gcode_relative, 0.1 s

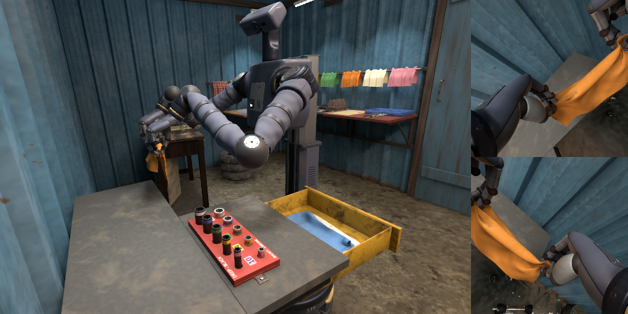R 563 -108 985, 13 0 -99, 96 23 13, 0, tips 16 29 123, 24 44 123, 5 42 123, -10 42 56, -22 41 51. L 545 80 985, 12 0 -99, -98 13 -12, 0, tips 17 -40 123, 25 -53 125, 5 -53 124, -10 -43 56, -22 -42 51. Base. Camera 600 961 1207, -34 -89 -29, -93 37 -5

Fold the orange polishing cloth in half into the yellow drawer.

T1 G91 G1 X-12.8 Y0.3 Z-0.7 A-0.1 B-0.7 C-0.2 S0.0
T2 G91 G1 X-11.7 Y0.1 Z-0.1 A-0.4 B-0.4 C-0.4 S0.0
